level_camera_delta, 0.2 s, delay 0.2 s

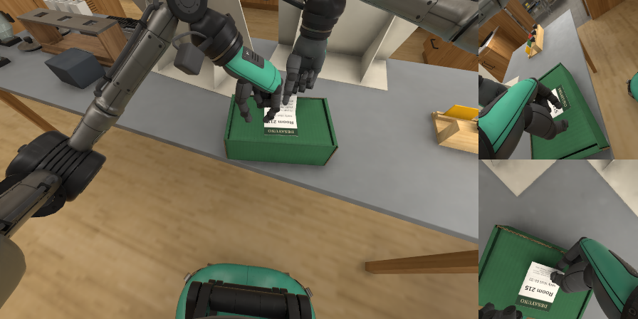R 107 299 363, -26 73 -63, 21 68 70, 0, tips 16 41 124, 17 51 125, 7 45 63, -10 43 56, -22 42 51. L 32 277 283, 0 100 0, -100 0 6, 11, tips 14 -28 125, 15 -65 125, 6 -44 74, -10 -40 66, -22 -39 60. Base. Head 6 42. Camera 399, -2 84 54, 100 3 0

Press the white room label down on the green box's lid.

R500502500500500500500t503514495i502488495m500499500r500499500l501499501 L551518494500500500501t500500500i500500500m500500500r500500500l500500500 B500500500
